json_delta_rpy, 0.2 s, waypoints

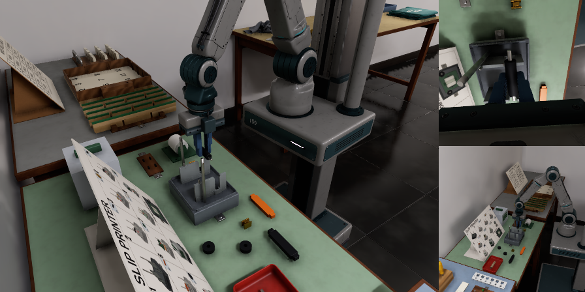R 466 41 142, 0 0 -100, -99 12 0, 17. Base. Camera 853 615 610, -51 -66 -55, -78 62 -2

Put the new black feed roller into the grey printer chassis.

{"arm": {"position": {"x": 7.6, "y": 28.8, "z": -15.1}, "rotation": {"roll": 0.2, "pitch": 0.0, "yaw": 0.0}, "grip": 0.00}}
